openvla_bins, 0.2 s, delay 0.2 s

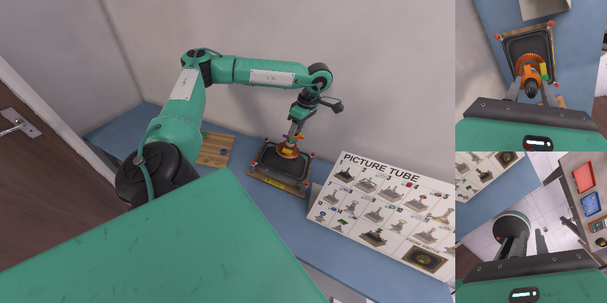R 493 298 137, 1 68 73, 65 55 -52, 18. L 270 -77 608, 1 69 72, -77 46 -43, 41. Base. Head 59 47. Camera 644, 0 -68 -73

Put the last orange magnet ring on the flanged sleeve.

128 128 128 128 128 128 42 128 128 128 128 128 128 135 128 128 128 128 128
